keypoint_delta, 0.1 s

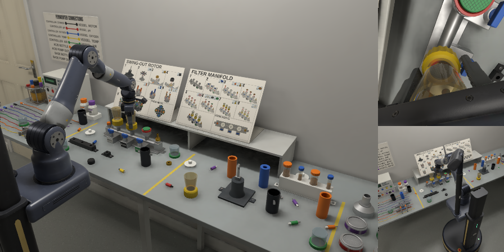R -322 736 1591, 0 100 0, 10 0 -99, 69. Base. Camera 853, 0 43 90, 100 1 0

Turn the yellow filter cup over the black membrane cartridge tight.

R500500499462500487540500514 B500500500
